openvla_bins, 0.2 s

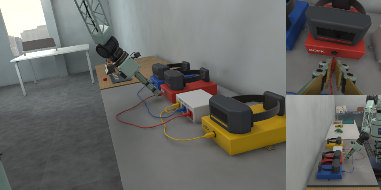R 66 -20 1275, 70 63 35, 22 27 -94, 11. Camera 430, -14 -94 -30

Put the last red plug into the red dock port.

134 127 130 128 128 128 0
